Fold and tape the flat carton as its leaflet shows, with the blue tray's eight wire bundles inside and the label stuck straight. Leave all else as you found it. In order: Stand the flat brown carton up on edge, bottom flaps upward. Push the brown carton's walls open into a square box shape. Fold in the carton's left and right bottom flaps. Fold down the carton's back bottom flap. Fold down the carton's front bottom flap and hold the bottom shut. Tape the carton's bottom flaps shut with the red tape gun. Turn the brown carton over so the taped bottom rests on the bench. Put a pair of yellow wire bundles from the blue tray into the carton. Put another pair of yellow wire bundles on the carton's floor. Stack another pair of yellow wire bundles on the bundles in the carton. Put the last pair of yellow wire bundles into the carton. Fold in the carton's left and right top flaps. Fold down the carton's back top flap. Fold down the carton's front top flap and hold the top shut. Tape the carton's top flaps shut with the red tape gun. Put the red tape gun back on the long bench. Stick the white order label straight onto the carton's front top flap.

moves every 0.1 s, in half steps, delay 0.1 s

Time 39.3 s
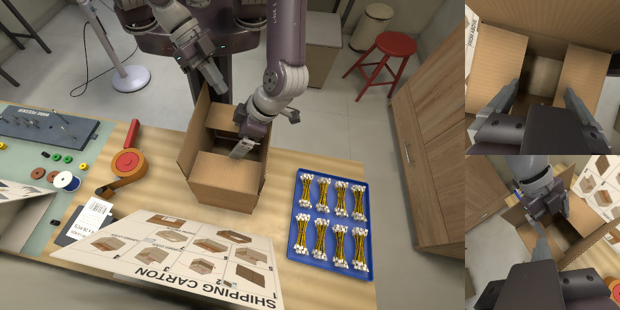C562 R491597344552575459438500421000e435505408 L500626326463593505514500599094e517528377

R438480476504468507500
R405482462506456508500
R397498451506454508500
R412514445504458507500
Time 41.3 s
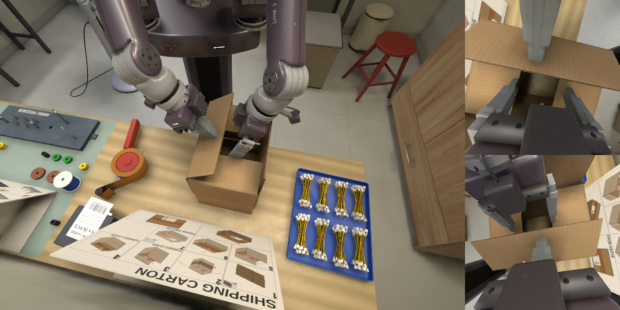C562 R486614322550586491482500402000e438523378 L500625326463593505514500599094e517528377

R503518505 L525410487499500507500
R503516505 L526398493501486511500
R502514504 L541400496501474515500
R502514504 L563412498500464518500
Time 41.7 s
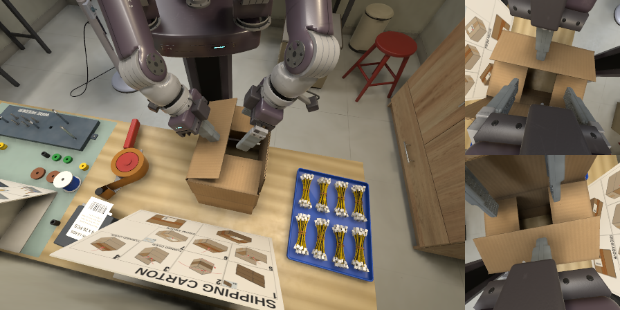C562 R486617322549586491482500402000e439525378 L505608324458591505512500599094e521522381

L577446500499456516500
L578480502499450514500
R500510504 L544508506499448512500
L505524509499454507500
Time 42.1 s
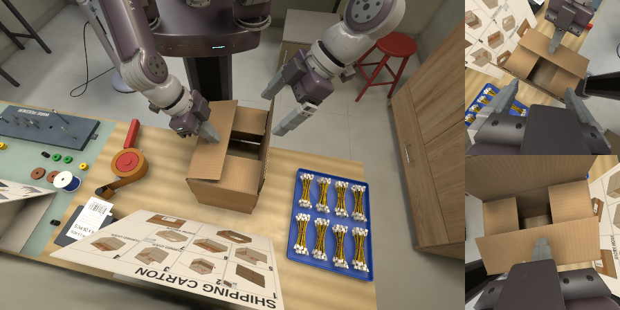C562 R487617322549587491482500402000e439525377 L521596324448585489480500598094e530517389

R500508504 L484538508498472501500
L477544508
L472530506500500500500
L467512506499500503500
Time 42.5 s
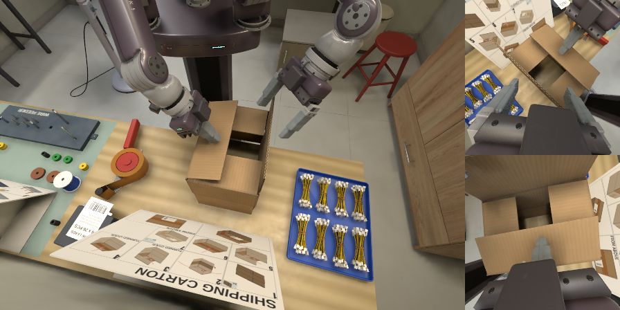C562 R487618322549587491482500402000e439525377 L519604325449583477458500591094e529516392

L460506510497500504500
L452510512497500504500
L446520513498500505500
L445526511498502508500
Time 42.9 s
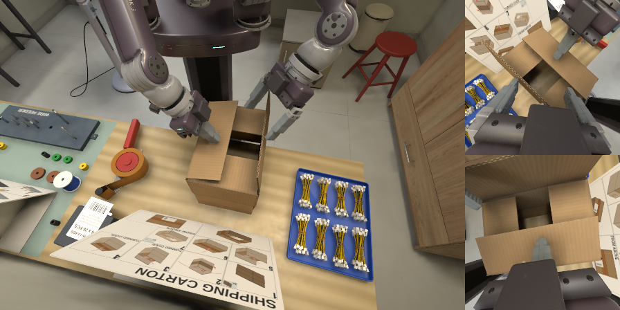C562 R487618322549587491482500402000e439525377 L511607327448582475458500591094e526515392

R503510505 L449532511498502510500
R505514504 L458536511498502508500
R505514504 L469538510498502505500
R505514504 L477538508502502504500
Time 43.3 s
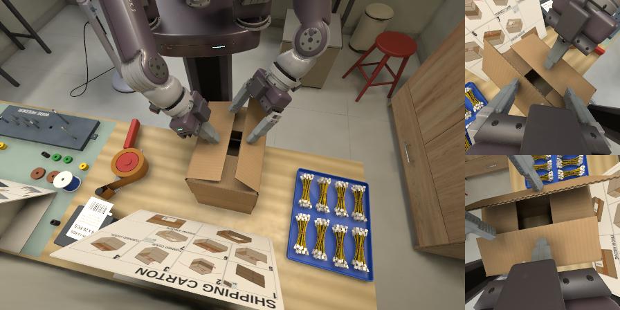C562 R487619322549587491481500402000e439526377 L501613328443578472458501591094e524517390

L483538507
R503510505 L489534506
L495526503
L497520504
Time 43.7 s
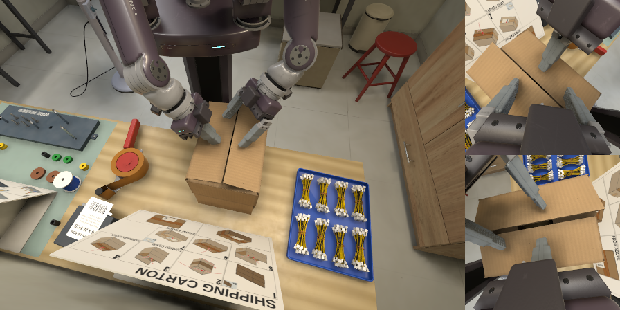C562 R487620321549587491481500402000e440526376 L498619329442577472458501591094e523520387

L499514503
hold
hold
R500504504
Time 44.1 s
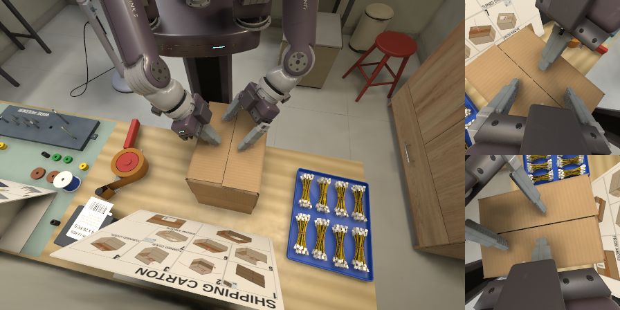C562 R487620321549587491481500402000e440526376 L497622329442577473459501591094e523522386

hold
L501506502
R498502505500498500510 L501510502
R480488509500498496508
R456470510498496492516
R430472517488482495500
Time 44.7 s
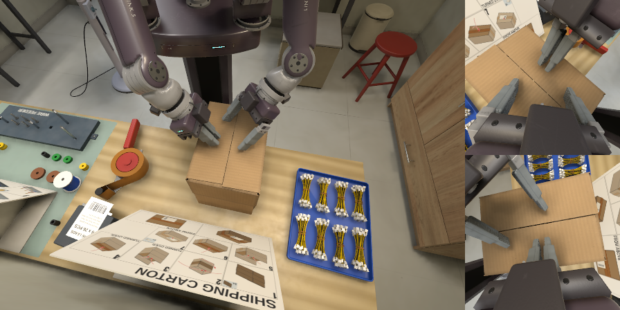C562 R485619322550586491482500402007e438525376 L498622329441577473459500591093e523522385

R411488525479466500507
R408508531474454507500
R410524534470448511507
R411530533469446514500
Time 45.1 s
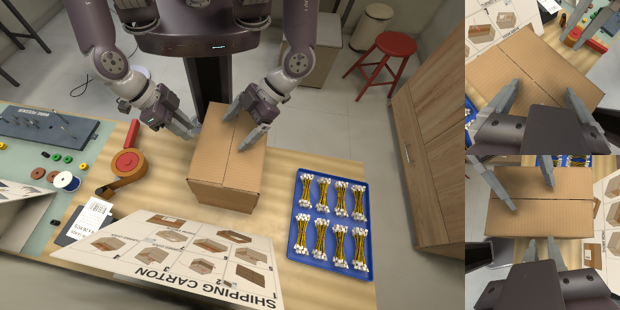C562 R467617327552585491505486401023e428520380 L498622329442577473459500591093e523522385

R413530533467444515507
R413530533467444515500
R413530533467446515508
R411532533467446515500
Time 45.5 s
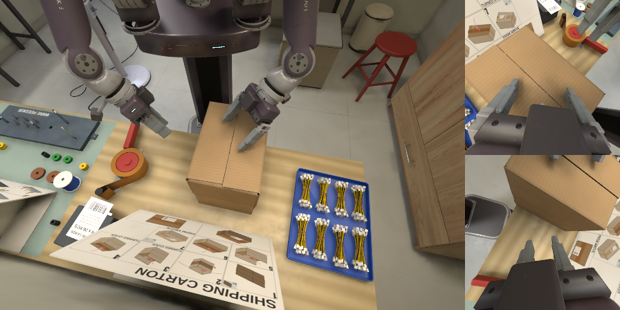C562 R448624333546588489545466417037e419518381 L498622329442577473459500591093e523522385

R413532533467444515507
R413530533466444513500
R413532533465444516507
R414536530466446518500e445512495 Le500506496
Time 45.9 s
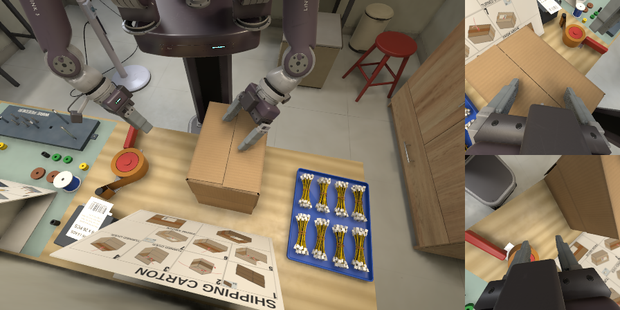C562 R428631340542590485577457453052e409519382 L498622329442577473459500591093e523522385

R415544527469450519500
R423564521477462521500
R437582513488478524500
R455578508494490523500
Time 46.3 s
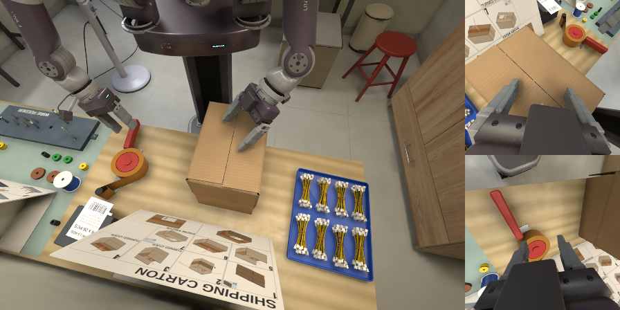C562 R409641345535591479593463493059e398524380 L497622329442577473459500591094e523522385

R469562505499496519500
R484536504499498512500
hold
hold
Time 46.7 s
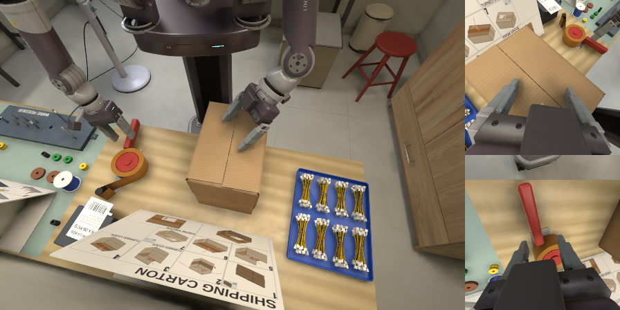C562 R402655346524595479597475498059e394534376 L497622329442577474459500591094e523522385

R501500502501502502500
hold
R502508499500500504500
R501524497498500510500
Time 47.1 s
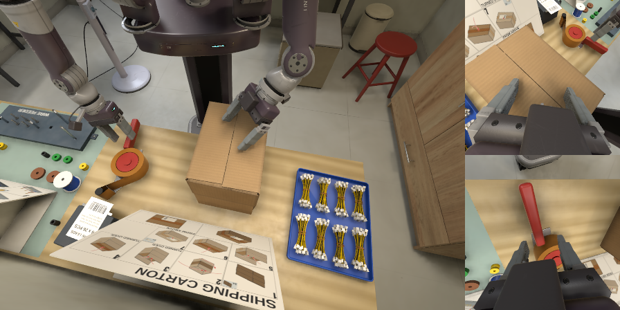C562 R402655347523595479597476497059e395534376 L497622329442577474459500591094e523522385

R499538498499500516500
R499544498500498518500
R499544498500500518500
R498540501500500518500
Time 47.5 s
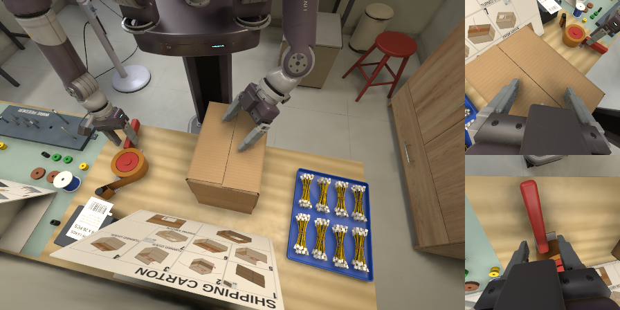C562 R402663346514597480599485498059e399540374 L497622329442577474459500591094e523522385

R498528501499500514500
R500512500
hold
hold
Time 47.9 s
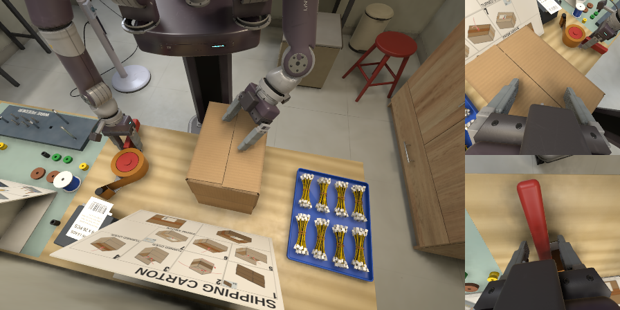C562 R402669346505598479600495497059e403547376 L497622329442577473459500591094e523522385

R500498500500500500460
R501498502500500500460
R501500502500500500460
R501500502500500500490
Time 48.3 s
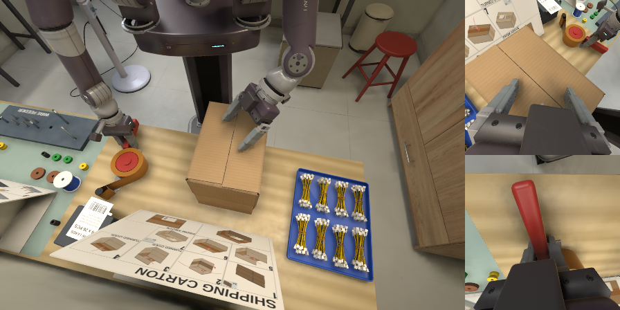C562 R402669346504598479600495498027e404547376 L497622329442577474459500591094e523522385

R501500502500500500490
R501500502500500500490
hold
R501502502
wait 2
R500494500499500476500
R497484499499502451500
R494478501500502441500
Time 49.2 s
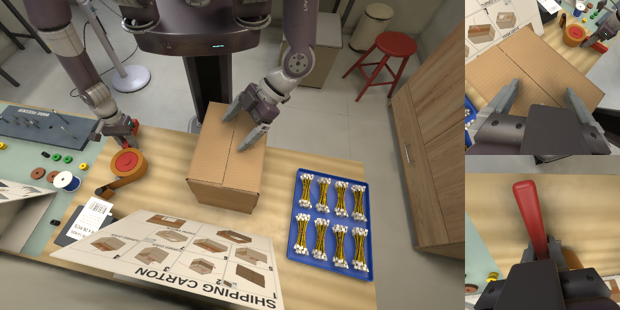C562 R402669345511597479599489498027e400547375 L498622329441577473459500591094e523522385

R492478506501502438500
R490478507501502438500
R488474507502504440500
R492456502500508441500
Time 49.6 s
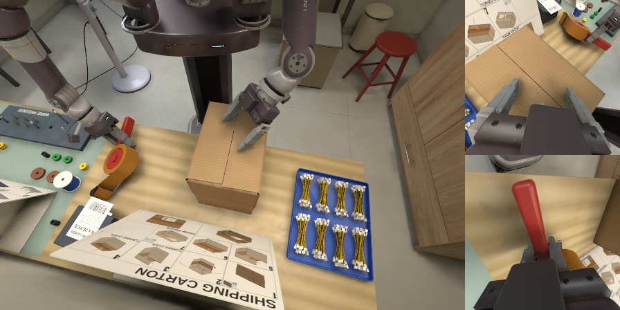C562 R399665345552583478585447499027e378551373 L497622329442577474459500591094e523522385

R499432498501512443500
R500404491509516448500
R499386485516516453500
R497376481520514460500
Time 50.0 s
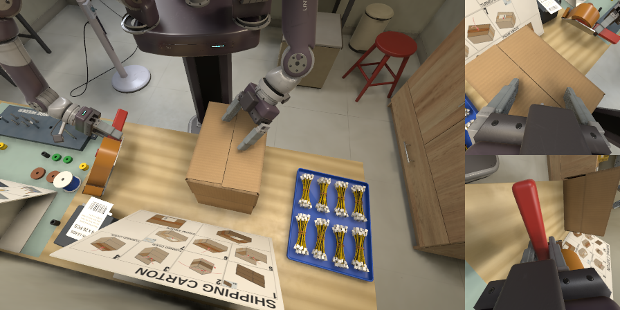C562 R398651345579555475555417490026e368555378 L497622329442577474459500591094e523522385

R496374480523510467500
R501376477525510471500
R511380474523510472500
R537394467524510476500
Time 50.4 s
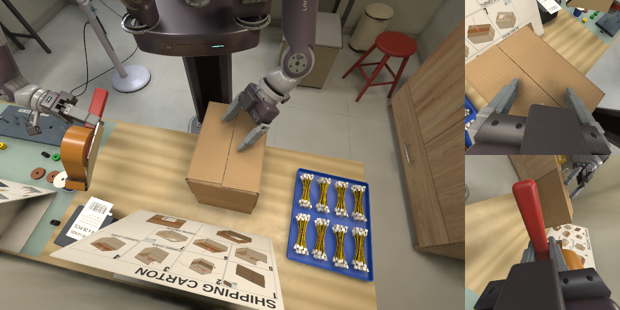C562 R398624340589538475530410469026e370544381 L497622329442577474459500591094e523522385

R563410462524510481500
R581424461523510483500
R589428459521508484500
R590430457519508485500
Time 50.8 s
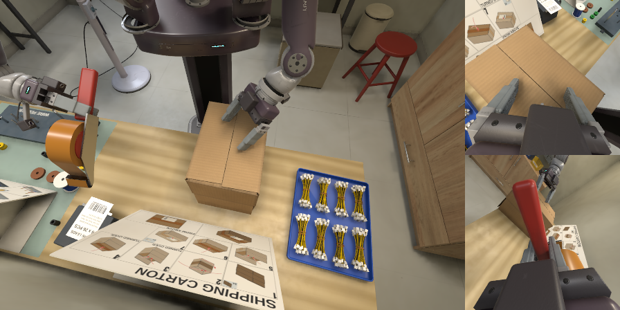C562 R410604332592529474513414450026e380533380 L497622329442577474459500591094e523522385

R588432458520510487500
R589432459520510487500
R588432458520510487500
R588434458520510487500
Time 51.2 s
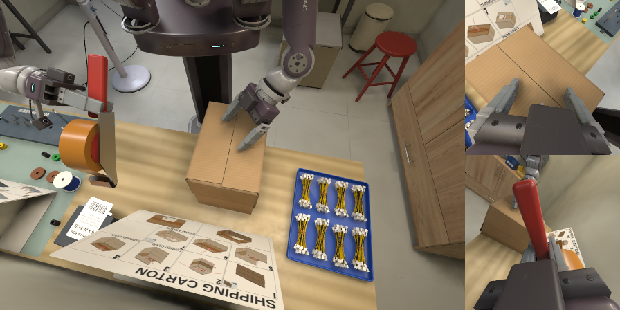C562 R430589323594523473500424435026e394525380 L497622329442577474459500591094e523522385

R588434458520510487500
R588432456521510489500 L501506502
R589434455521510489500
R590448448521510489500
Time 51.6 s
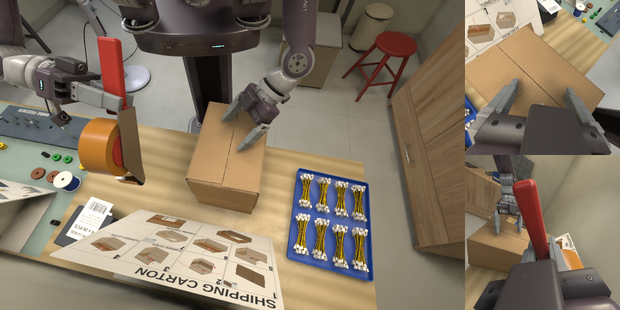C562 R450574314594518471488438422026e406519381 L497622329442577474459500591094e523522385

R590468439524508490500
R587494429526506493500
R583516422527504495500
R582526420527504495500
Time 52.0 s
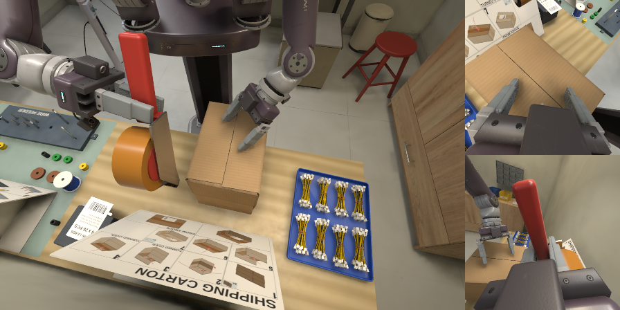C562 R469567301594517471481456412026e416522376 L497622329442577474459500591094e523522385

R580534421527504495500
R570554436523504497500
R556574452519504497500
R540576472514504497500
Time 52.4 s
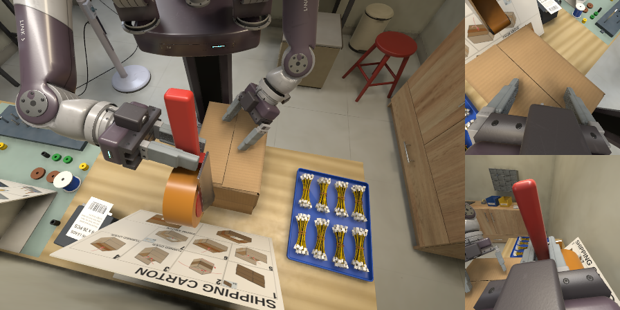C562 R487575285595519475480477405026e425539363 L497622329442577474459500591094e523522385

R523564488509502500500
R509536495503502501500
R502512499
hold
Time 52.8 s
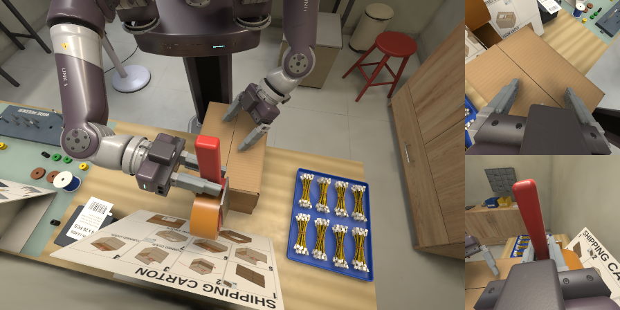C562 R493588281595520476478485403026e429551358 L497622329441577474459500591094e523522385

hold
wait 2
R498498501
hold
R496496502
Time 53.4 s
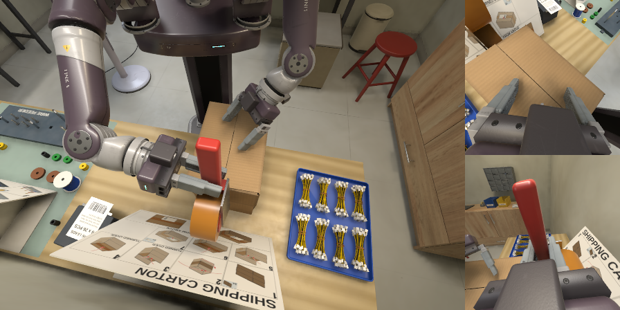C562 R493589280595520475478485404026e429552358 L497622329441577474459500591094e523522385

hold
hold
hold
R507496517
R512496532
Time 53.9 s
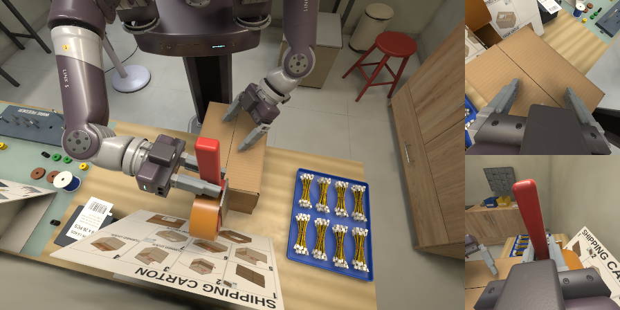C562 R493588280595520475478485404026e429552358 L497622329441577474459500591094e523522385

R513496536
R512496532498500501500
R508498523
hold
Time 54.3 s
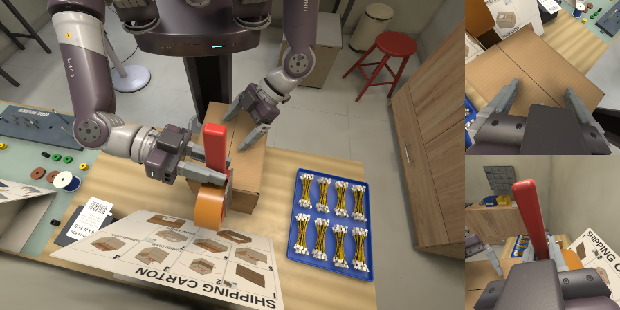C562 R495588286594520473477481404026e430544361 L497622329441577474459500591094e523522385

hold
R502498512
R504498516
hold
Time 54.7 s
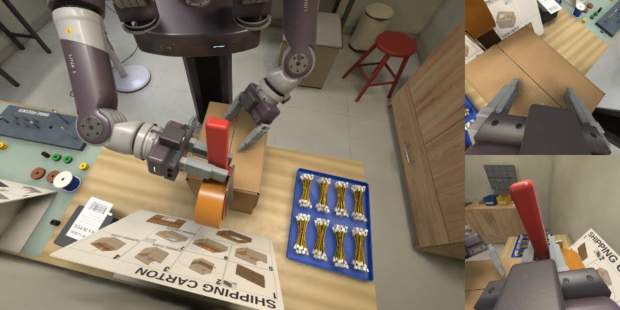C562 R496588288594520474477481405027e430543362 L497622329442577474459500591094e523522385

hold
hold
R501496511
R500492513
R500490513
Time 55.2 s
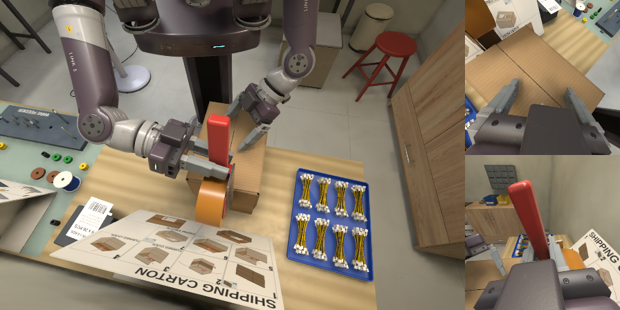C562 R496588289594520474478481405027e430542362 L497622329442577474459499591094e523522386

R502492512
R501494511505498497500
hold
hold
